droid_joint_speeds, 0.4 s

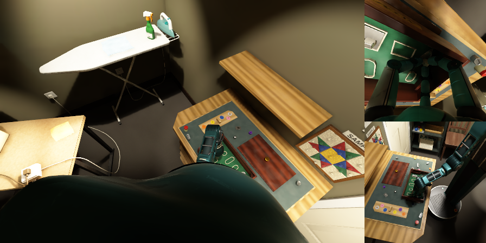R joints -6 15 68 -23 -98 -49, 454 16 40, 17 15 -97, 54 81 22, 13, tips 0 -15 150, 13 8 151, -12 7 151. Torso joints 838. Base. Camera 92 29 917, 47 22 -86, 43 -90 0

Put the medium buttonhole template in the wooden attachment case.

[0.00, -0.02, 0.12, -0.01, -0.10, -0.04, 0.86, 0.000, -0.006, 0.005, 0.008, 0.005, 0.003, -0.010, 0.006, 0.003, 0.000, 0.000, 0.000, 0.000]
